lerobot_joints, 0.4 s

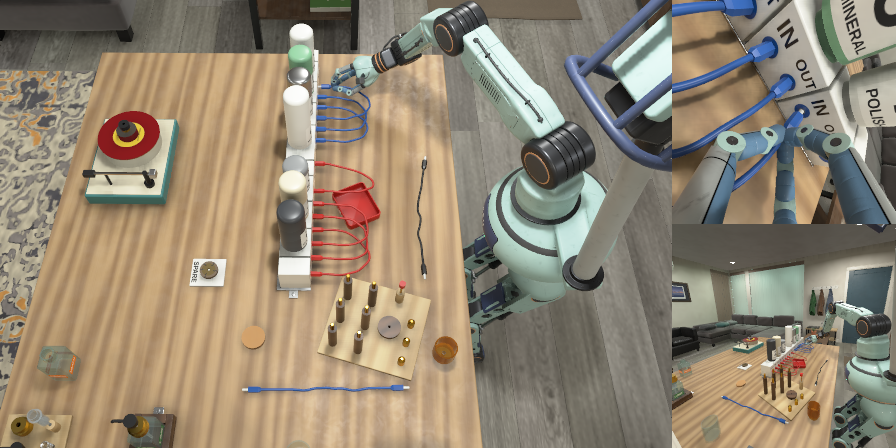R joints 59 68 75 -85 -51 102, 475 -507 48, 82 3 -56, 32 -85 42, 0, tips 0 -6 145, 3 5 143, -8 7 145. Torso joints 285. Base. Camera 462 810 1469, 1 -50 -87, -100 0 0
{"j1.pos": 58.8, "j2.pos": 67.5, "j3.pos": 74.9, "j4.pos": -84.9, "j5.pos": -51.0, "j6.pos": 101.8, "grip.pos": 0, "thumb_x.pos": 0.0, "thumb_y.pos": -5.9, "thumb_z.pos": 144.8, "index_x.pos": 3.0, "index_y.pos": 4.5, "index_z.pos": 142.6, "middle_x.pos": -8.4, "middle_y.pos": 6.5, "middle_z.pos": 145.1, "t1.pos": 285.1, "forward.pos": 0.0, "left.pos": 0.0, "turn_left.pos": 0.0}

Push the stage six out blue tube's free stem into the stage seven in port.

{"j1.pos": 57.2, "j2.pos": 66.8, "j3.pos": 72.8, "j4.pos": -90.3, "j5.pos": -47.0, "j6.pos": 108.5, "grip.pos": 0, "thumb_x.pos": 0.0, "thumb_y.pos": 6.0, "thumb_z.pos": 137.6, "index_x.pos": -2.3, "index_y.pos": -0.9, "index_z.pos": 138.2, "middle_x.pos": 8.1, "middle_y.pos": -4.8, "middle_z.pos": 132.6, "t1.pos": 285.2, "forward.pos": 0.2, "left.pos": 0.0, "turn_left.pos": 0.0}
